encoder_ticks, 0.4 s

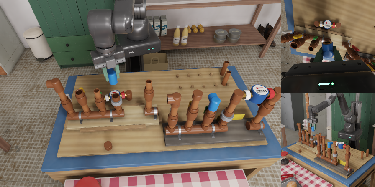R joints 17 40 67 0 73 -23, 588 -226 255, 0 0 -100, -10 99 0, 32. Torso joints 528. Base. Camera 1144 -236 763, -65 14 -75, 25 97 -3
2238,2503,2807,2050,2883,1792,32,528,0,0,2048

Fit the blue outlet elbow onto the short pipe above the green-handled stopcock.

2302,2560,2693,2048,2935,1904,0,528,0,0,2048
